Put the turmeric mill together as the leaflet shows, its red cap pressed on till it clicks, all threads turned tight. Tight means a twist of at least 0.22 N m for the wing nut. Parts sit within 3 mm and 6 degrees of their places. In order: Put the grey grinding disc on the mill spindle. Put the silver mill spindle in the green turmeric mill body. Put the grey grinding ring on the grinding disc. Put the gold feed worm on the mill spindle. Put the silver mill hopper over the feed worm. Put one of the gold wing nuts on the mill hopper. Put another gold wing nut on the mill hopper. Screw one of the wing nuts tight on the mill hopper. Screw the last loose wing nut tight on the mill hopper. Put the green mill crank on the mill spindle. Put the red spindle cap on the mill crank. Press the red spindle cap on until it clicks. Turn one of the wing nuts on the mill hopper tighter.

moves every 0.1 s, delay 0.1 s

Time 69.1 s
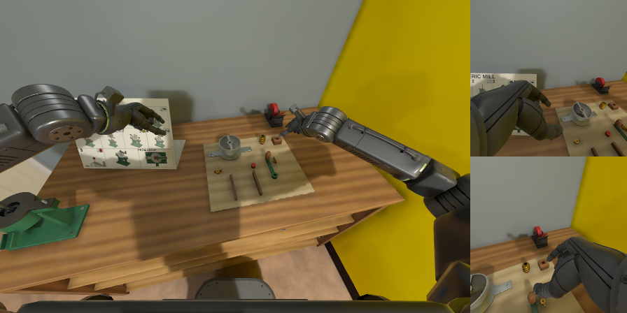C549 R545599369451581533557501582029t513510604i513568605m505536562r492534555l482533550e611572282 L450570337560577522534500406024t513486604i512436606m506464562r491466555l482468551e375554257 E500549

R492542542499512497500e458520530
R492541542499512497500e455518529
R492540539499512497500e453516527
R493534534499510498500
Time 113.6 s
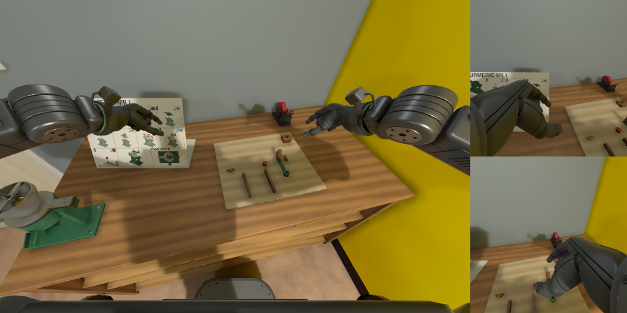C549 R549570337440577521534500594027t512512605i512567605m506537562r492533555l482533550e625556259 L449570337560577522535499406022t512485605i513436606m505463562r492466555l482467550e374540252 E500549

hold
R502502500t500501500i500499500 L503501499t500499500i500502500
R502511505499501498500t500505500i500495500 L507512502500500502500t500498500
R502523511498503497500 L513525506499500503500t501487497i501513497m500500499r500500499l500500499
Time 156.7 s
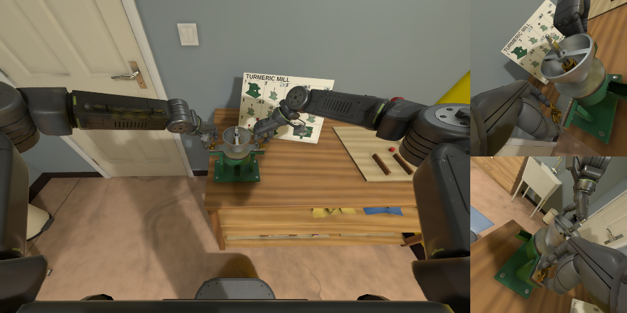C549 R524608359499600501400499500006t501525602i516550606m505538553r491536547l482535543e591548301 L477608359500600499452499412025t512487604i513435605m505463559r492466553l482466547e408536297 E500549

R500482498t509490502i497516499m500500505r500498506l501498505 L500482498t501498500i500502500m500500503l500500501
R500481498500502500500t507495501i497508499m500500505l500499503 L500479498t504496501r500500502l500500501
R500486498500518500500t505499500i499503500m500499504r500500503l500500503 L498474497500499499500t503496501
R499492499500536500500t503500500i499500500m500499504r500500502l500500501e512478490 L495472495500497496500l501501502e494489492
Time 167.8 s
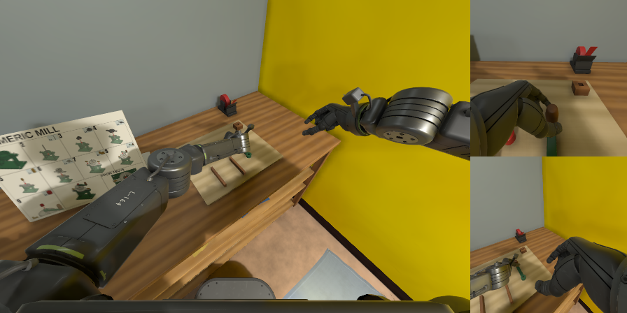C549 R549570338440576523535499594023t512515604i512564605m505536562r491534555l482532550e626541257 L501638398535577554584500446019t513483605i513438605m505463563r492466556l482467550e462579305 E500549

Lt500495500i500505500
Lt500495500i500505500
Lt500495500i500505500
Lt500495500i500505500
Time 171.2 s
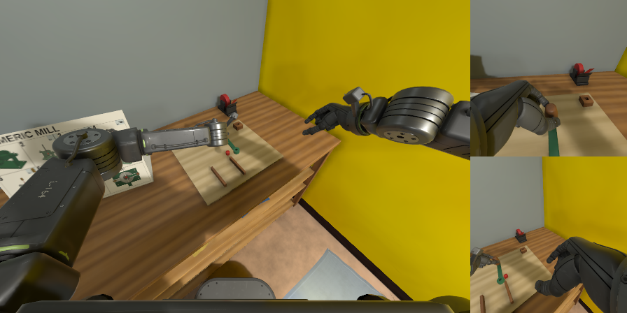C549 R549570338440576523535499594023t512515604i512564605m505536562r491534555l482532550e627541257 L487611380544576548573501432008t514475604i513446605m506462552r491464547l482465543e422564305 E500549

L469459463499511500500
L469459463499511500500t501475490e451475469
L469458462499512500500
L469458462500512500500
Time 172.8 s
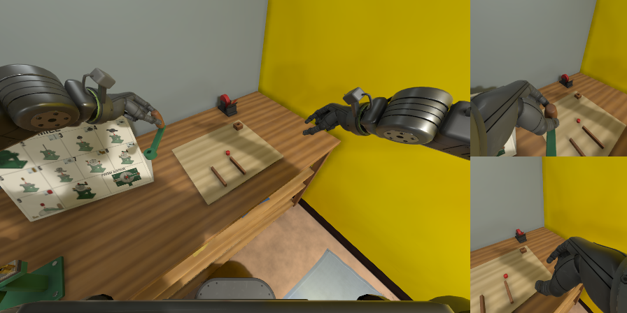C549 R549570339440576523535499594023t512515604i512564605m505536562r491534555l482532550e627541257 L450563337560576523536500407008t512475604i513446605m506462552r491464547l482465543e376546257 E500549

hold
hold
L501500499
L502500500
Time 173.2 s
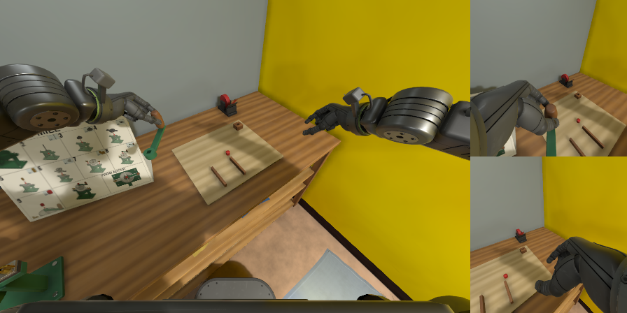C549 R549570339440576523535499594023t512515604i512564605m505536562r491534555l482532550e627541257 L450563337560576523536500407008t512475604i513446605m506462552r491464547l482465543e376546257 E500549

hold
hold
hold
R491510505500502500500t500499500
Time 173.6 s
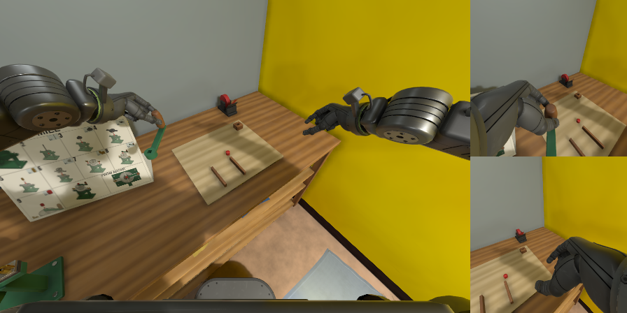C549 R549570339440576523535499594023t512515604i512564605m505536562r491534555l482532550e627541257 L450563338560576523536500407008t512475604i513446605m506462552r491464547l482465543e376546257 E500549

R481521513499503499500
R471533521499505498500
R466540526499506498500
R463544527499507498500
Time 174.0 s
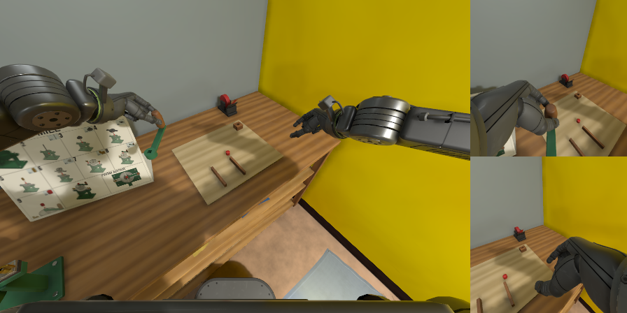C549 R542578344442578525539500592023t512514604i512564605m505536562r491534555l482532550e623538266 L450563338560576523536500407008t512475604i513446605m506462552r491464547l482465543e376546257 E500549

R463545527499507498500e457503561
R462545527499507498500e453509558
R462545528499507498500e449514554
R462545528499508498500e447521549 Lt505475490
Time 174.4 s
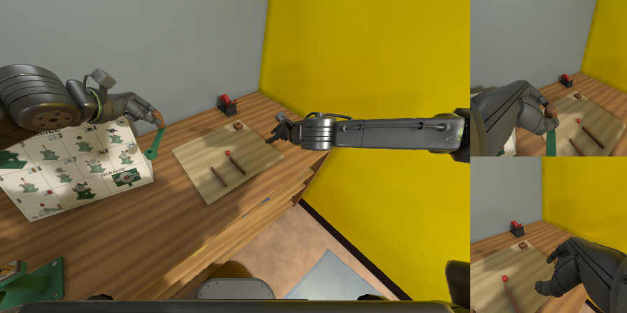C549 R528595354446580528547501589023t512514604i512564605m505536562r491534555l482532550e609539287 L450563338560577523536500407008t512475604i513446605m506462552r491464547l482465543e376546257 E500549

R462545528499508498500e443522544
R462545528499508498500
R462545528499507497500
R463544527499507497500
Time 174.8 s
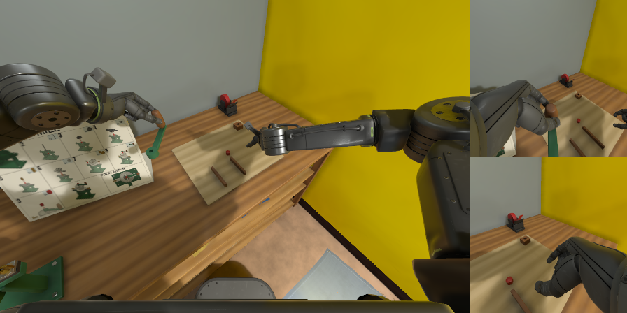C549 R514611365451582531554501584023t512514604i512564605m505536562r491534555l482532550e591546302 L450563337560577523536500407008t514475605i513446605m506462552r491464547l482465543e376546257 E500549

R464542526499507498500e441532520
R469537523500507498500e447529513
R476529518500505498500e455528508 Lt502475490
R486517510500503499500e473521503
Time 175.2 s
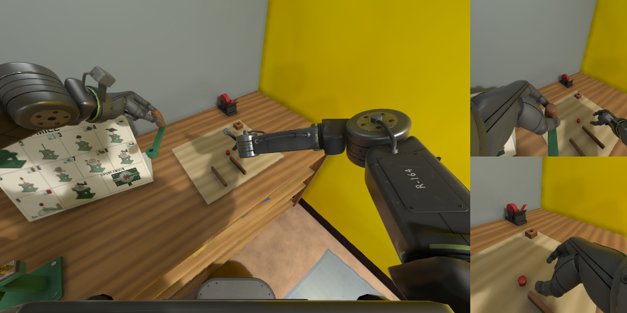C549 R502625374456584533561501579023t512514604i512564605m505536562r491534555l482532550e571556310 L450563337560576523536500407008t514475605i513446605m506462552r491464547l482465543e376546257 E500549

hold
hold
hold
hold
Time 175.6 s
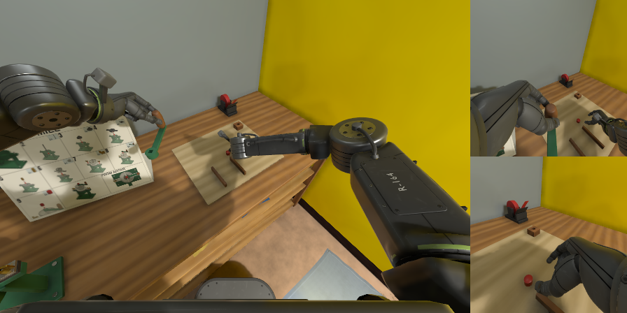C549 R499629376457584534562500578023t512514604i512564605m505536562r491534555l482532550e565562310 L450563337560576523536500407008t513475604i513446605m506462552r491464547l482465543e376546257 E500549

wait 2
R503499499
hold
R503499499
hold
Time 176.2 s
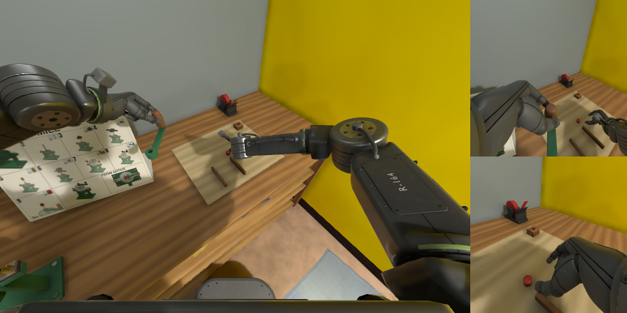C549 R500629376457584534562500578023t512514604i512564605m505536562r491534555l482532550e565562310 L450563337560576523536500407008t513475604i513446605m506462552r491464547l482465543e376546257 E500549

hold
hold
R495511503e489517499
R490523507e480528498
R488529509500501500500
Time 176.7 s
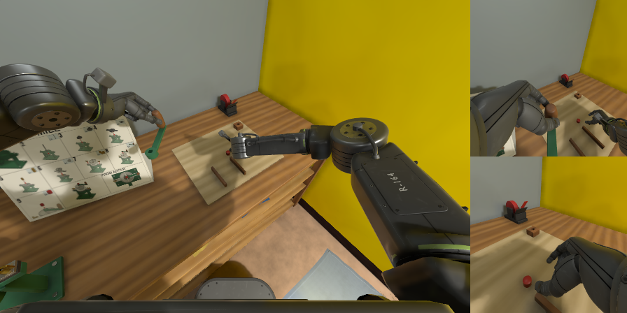C549 R499629377457584534562500578023t512514604i512564605m505536562r491534555l482532550e565563310 L450563337560576523536500407008t513475604i513446605m506462552r491464547l482465543e376546257 E500549

R488527509
R489523508
R490520506
R494514504
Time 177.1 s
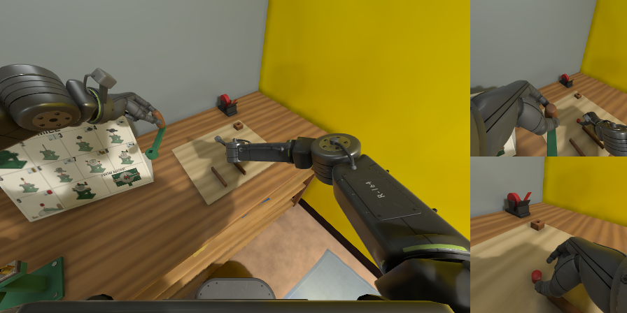C549 R495640380458584534563500578023t512514604i512564605m505536562r491534555l482532550e557572309 L450563337560576523536500407008t513475604i513446605m506462552r491464547l482465543e376546257 E500549

R497508502
hold
hold
hold
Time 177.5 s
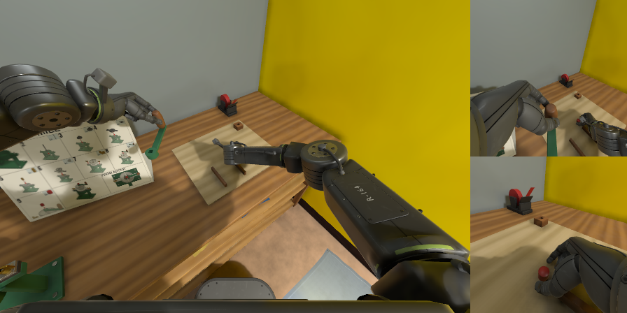C549 R493644382458584534563500578023t512514604i512564605m505536562r491534555l482532550e553575308 L450563337560576523536500407008t513475604i513446605m506462552r491464547l482465543e376546257 E500549

Rt500503500i500498500
Rt500505500i500496500
Ri500496500
Rt500504500i500496500
Rt500504500i500496500
Ri500496500
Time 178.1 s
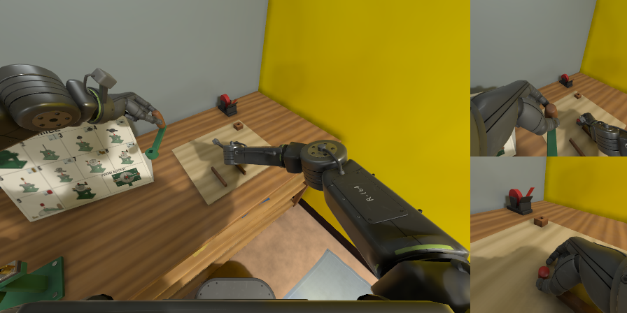C549 R493644382458584534563500578017t512519604i512560605m505536562r491534555l482532550e553575308 L450563337560576523536500407008t513475604i513446605m506462552r491464547l482465543e376546257 E500549

Rt500503500i500496500
Rt500504500i500496500
Ri500496500
Rt500504500i500496500
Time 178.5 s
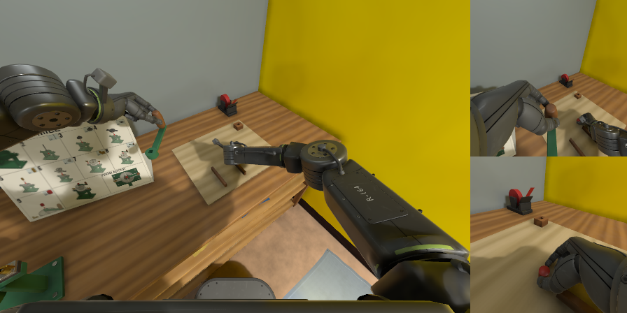C549 R493644382458584534563500578011t512522604i513556605m505536562r491534555l482532550e553575308 L450563337560576523536500407008t513475604i513446605m506462552r491464547l482465543e376546257 E500549

Rt500504500i500496500
Rt501503499i501496499
Rt501510497i502490497m500500498r500500498l501501498
Rt502516494i503484494m500500497
Rt501517494r500500498
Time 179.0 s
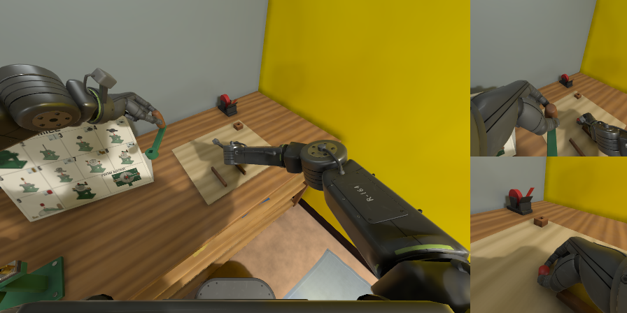C549 R493644382458584534563500578008t513525604i513553605m505536562r491534555l482533550e553575308 L450563337560576523536500407008t513475604i513446605m506462552r491464547l482465543e376546257 E500549

Rt501517495i502483494m500500497r500500498l501500498
Rt501516495m500500497r500500498
Rr500500498l500500498
Rm500500497r500500498l500500498
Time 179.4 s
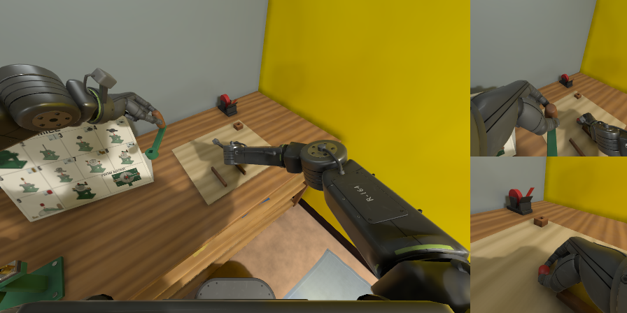C549 R493644382458584534563500578006t512526604i513552605m505537558r491534552l483533547e553575308 L450563337560576523536500407008t513475604i513446605m506462552r491464547l482465543e376546257 E500549

hold
Rt502517494m500500498r500500498l500500498
Rm500500498r500501498
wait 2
R502488498m500501499r500501498l500501499 L507500498500505501500
R504477497 L513502498500510501500
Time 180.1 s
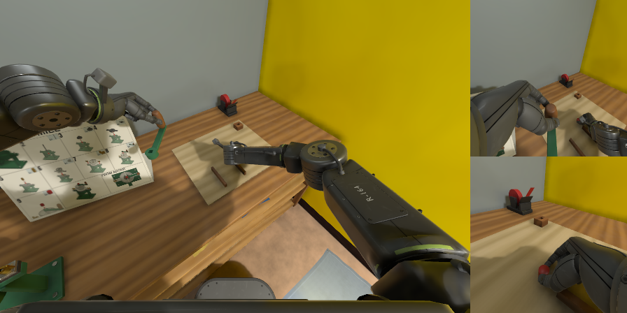C549 R493644382458584534563500578006t513526604i513553605m506537554r492535549l482533544e553575308 L450563337560576523536500407008t513475604i513446605m506462552r491464547l482465543e376546257 E500549

R510468493500498500500e517478506 L520503498500516501500
R517465487500497500500 L524503497500519500500
R527461480500495500500 L527503497500521500500
R534458474500494500500 L528503497500521500500
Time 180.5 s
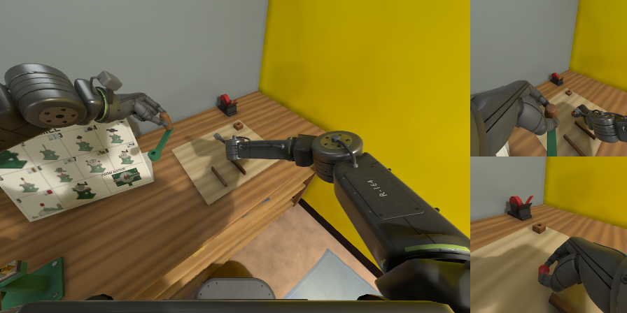C549 R495634380457584534562500579007t513526604i513553605m506538553r492536547l482534543e560568310 L456564337562577513520500402008t513475604i513446605m506462552r491464547l482465543e377546260 E500549

R539456471500493500500e553467492 L528503497500521501500
R541455469500493500500 L528503497500521501500
R541454469499493500500 L528504497500521500500
R541454469499493500500 L528504497500522500500
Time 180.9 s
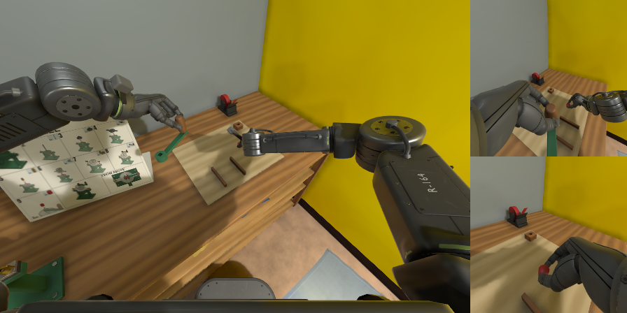C549 R508619371455584531556499583007t513526604i513553605m506538553r492536547l482534543e580557307 L466566336563578496493500400008t513475604i513446605m506462552r491464547l482465543e379546266 E500549

R541454469499493500500e548470472 L528504497500522500500
R541454469500493500500 L529503497500522501500e515503526
R541454469500493500500 L529503497501521501500e518501527
R540454469500493500500 L529504496501521501500
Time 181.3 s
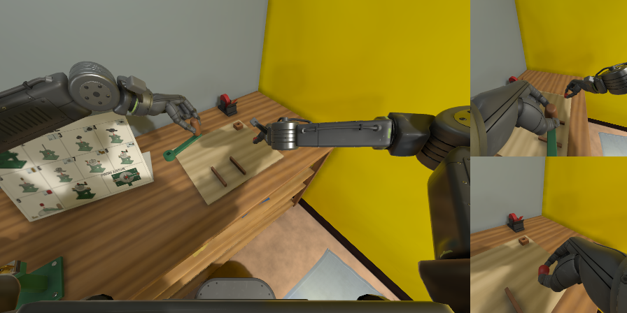C549 R522602360453584527548499587007t513526604i513553605m506538553r492536547l482534543e599546297 L475567335559578479466500406008t513475604i513446605m506462552r491464547l482465543e384547274 E500549

R541455469499493500500 L529505496500521500500
R540454469499493500500 L529504496500522500500
R540454469499493500500 L529504497500522500500
R540455470500493500500 L529503497500521501500
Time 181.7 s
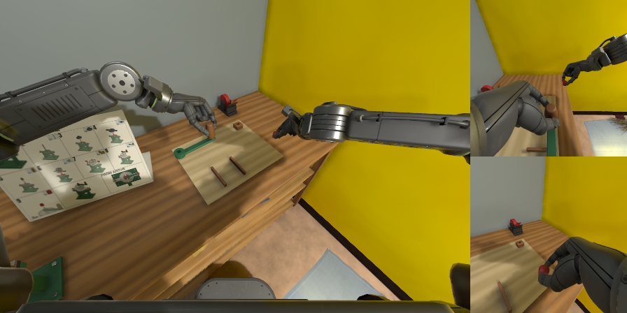C549 R536586350451584523541499591007t513526604i513553605m506538553r492536547l482534543e614540281 L485569334551578464443500418008t513475604i513446605m506462552r491464547l482465543e391548284 E500549

R536459473500494500500 L529504497500521501500
R530467477500495500500 L528504496500520501500
R519479485499496500500 L525504497500518500500
L520503497501515500500e526502518
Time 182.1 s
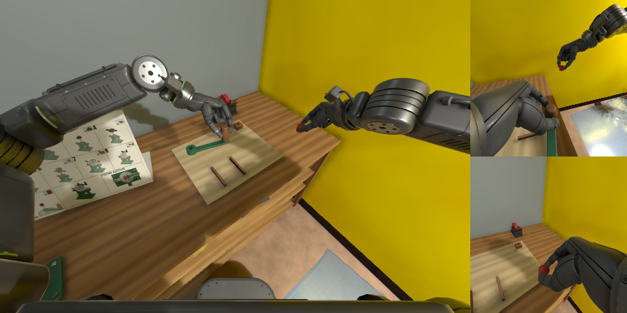C549 R548571341449584520535499594007t513526604i513553605m506538553r492536547l482534543e624540264 L494571333539579452423499436008t513475604i513446605m506462552r491464547l482465543e401551294 E500549

Re499497501 L513502498
L506500498501504500500
hold
hold
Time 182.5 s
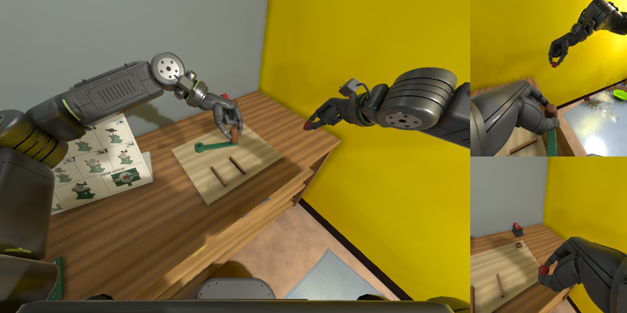C549 R550569339449584518532500595006t513526604i513553605m506538553r492536547l482534543e625540260 L499572332532579448415499447008t513475604i513446605m506462552r491464547l482465543e407551298 E500549

L502500498500500501500
L502500499
hold
B500501501
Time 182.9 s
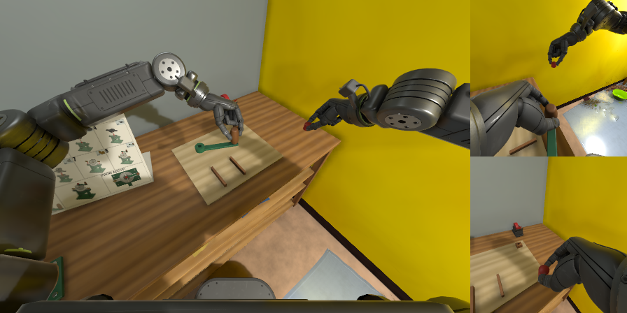C549 R550569339449584518532500595006t513526604i513553605m506538553r492536547l482534543e625540261 L500572332532579448415499448008t513475604i513446605m506462552r491464547l482465543e407551299 E500549

B496506504
B490517511
B482529519
B476540526
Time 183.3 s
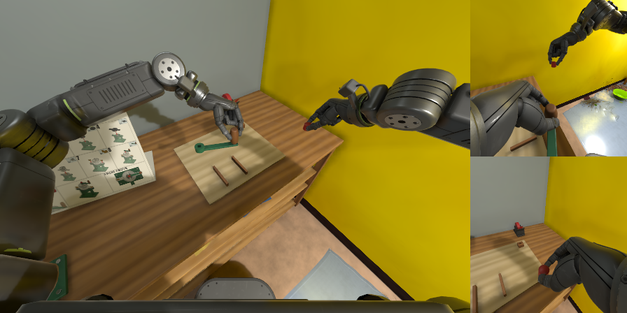C549 R550570338448584517532501595006t513526604i513553605m506538553r492536547l482534543e623540259 L499572331531579447415498448008t513475604i513446605m506462552r491464547l482465543e405550297 E500549

B472547531
B469551534
B468551535
B470548533
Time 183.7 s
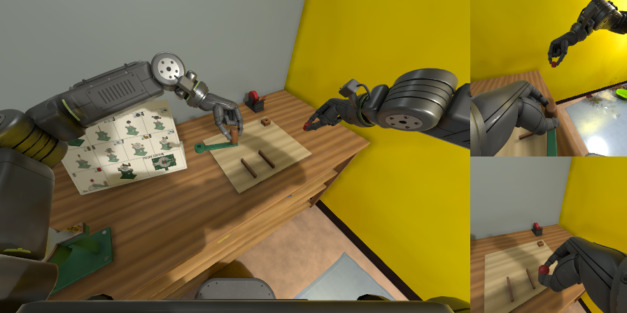C549 R550569338449584518532500595006t513526604i513553605m506538553r492536547l482534543e626540260 L499572332532579448415499448008t513475604i513446605m506462552r491464547l482465543e407550298 E500549

B474542529
B479534523
B486524516
B493512508
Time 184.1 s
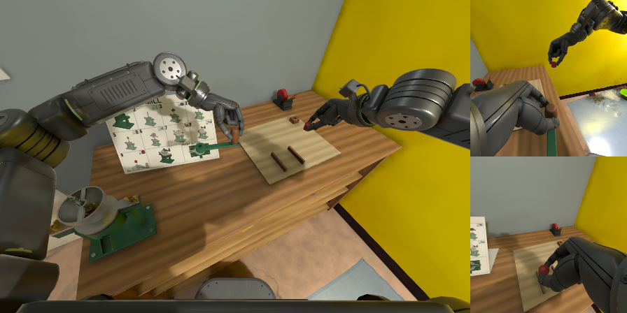C549 R551569339449584518533500595006t513526604i513553605m506538553r492536547l482534543e627540261 L500572332532579448415499448008t513475604i513446605m506462552r491464547l482465543e409551300 E500549

B497507505
B495514509
B490528517
B486541525
